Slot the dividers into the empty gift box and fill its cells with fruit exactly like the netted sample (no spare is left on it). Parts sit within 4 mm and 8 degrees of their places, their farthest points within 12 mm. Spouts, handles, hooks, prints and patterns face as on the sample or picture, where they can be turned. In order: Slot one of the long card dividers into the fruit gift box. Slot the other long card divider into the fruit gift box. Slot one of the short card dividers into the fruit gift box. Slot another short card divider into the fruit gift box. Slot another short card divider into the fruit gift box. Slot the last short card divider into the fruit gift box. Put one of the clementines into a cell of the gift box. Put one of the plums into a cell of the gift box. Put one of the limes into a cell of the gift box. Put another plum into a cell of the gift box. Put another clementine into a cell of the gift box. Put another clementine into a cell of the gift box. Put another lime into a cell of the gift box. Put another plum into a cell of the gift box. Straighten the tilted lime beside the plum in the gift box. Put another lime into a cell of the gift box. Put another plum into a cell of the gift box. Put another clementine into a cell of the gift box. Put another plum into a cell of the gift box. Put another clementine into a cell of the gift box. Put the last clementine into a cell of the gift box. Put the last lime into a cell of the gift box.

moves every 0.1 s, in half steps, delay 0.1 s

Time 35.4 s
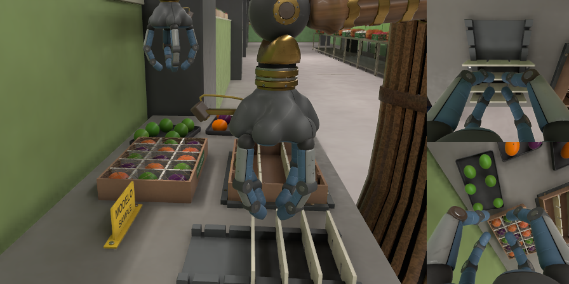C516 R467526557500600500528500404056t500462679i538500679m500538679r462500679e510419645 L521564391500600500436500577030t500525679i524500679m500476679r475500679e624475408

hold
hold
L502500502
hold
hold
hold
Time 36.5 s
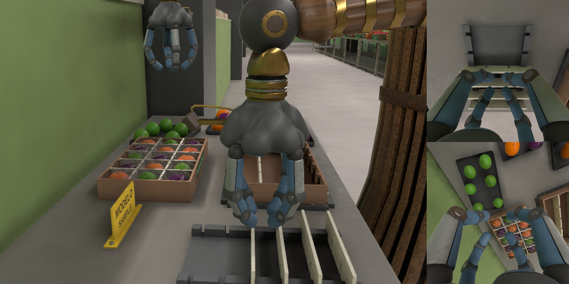C516 R467526557500600500528500404056t500462679i538500679m500538679r462500679e510419645 L517569392500600500436500577030t500525679i524500679m500476679r475500679e619475409

L491536502t500497500i497500500m500502500r503500500e470498508
L502528500t500495500i494500500m500504500r505500500e483498505
L504518499t500495500m500505500r505500500
L504508501t500495500i494500500m500505500r506500500
L502502502t500495500i494500500m500505500r506500500
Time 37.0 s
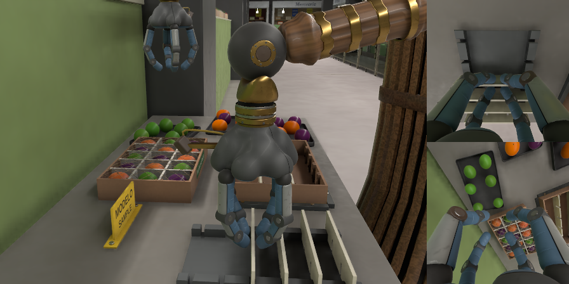C516 R467526557500600500528500404056t500462679i538500679m500538679r462500679e510419645 L515577392500600500436500577021t500520679i519500679m500479679r480500679e613475411

L502500502t500495500i494500500m500505500r506500500
L502502500t500494500i493500499m500505500r506500499
L502500500t500494500i498500499m500505500r501500499
Lt500497498i494499497m500505498r506500497
Lt500492494i486499492m501513492r515501492
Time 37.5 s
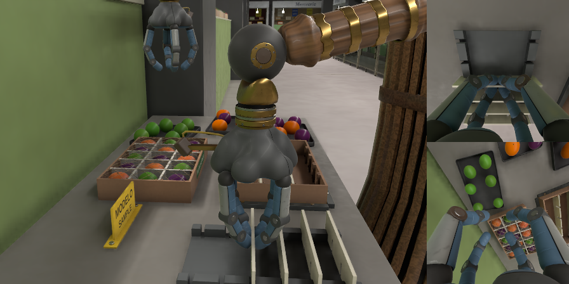C516 R467526557500600500528500404056t500462679i538500679m500538679r462500679e510419645 L515578392500600500436500577010t500514680i514501680m500484680r484499680e613475412

Lt500487490i478499486m501520486r523501486
Lt500486491i478499486m501521486r523501486
Li479498486m501519487
L504490503m502519488r520503487
L504480501
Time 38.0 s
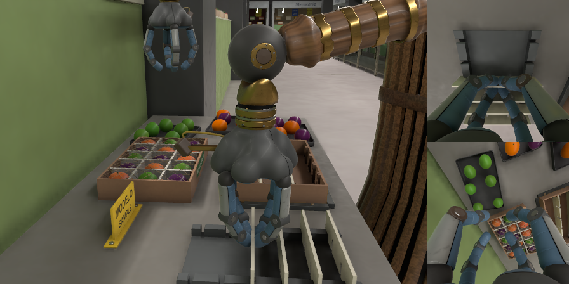C516 R467526557500600500528500404056t500462679i538500679m500538679r462500679e510419645 L515578392500600500436500577006t500513678i512501678m499487677r487499678e613475412

L502466500i480498487
L502458500
L502470500
L502488500
hold
